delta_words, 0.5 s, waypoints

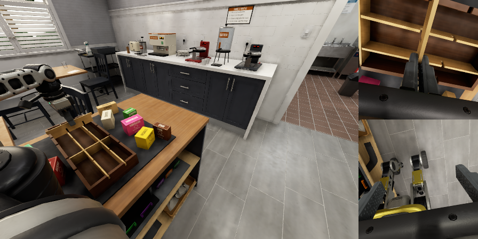R 291 205 13, 0 100 0, 81 0 -58, 110. L -473 335 449, 1 100 1, -81 0 59, 4. Base. Head 35 35. Camera 471, 0 58 81, 100 0 0

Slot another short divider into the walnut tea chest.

R right 0 L right 2 down 20 away 3 tipaway 1 close 2 B500500500
